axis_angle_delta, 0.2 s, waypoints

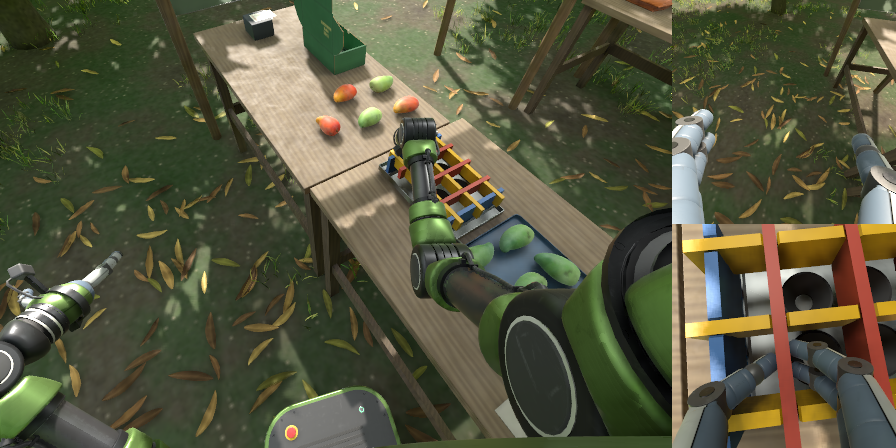R 708 -448 75, 6 -44 -90, -97 -24 6, 7, tips 0 -13 144, 12 12 147, -12 12 146. L 471 385 244, 77 28 -57, 34 -94 0, 126, tips 0 75 145, 12 -74 147, -12 -74 147. Base. Head -16 57. Camera 101 -19 808, 53 -15 -84, -27 -96 0

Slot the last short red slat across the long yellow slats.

right position: 0.0 0.0 0.4; rotation: -0.57 0.74 0.36 0.1; gripper: 1.1; thumb: 0.0 -0.3 0.0; index: 0.0 0.3 0.0; middle: 0.0 0.3 0.0
left position: 0.0 0.0 0.0
base: 0.0 0.0 0.0
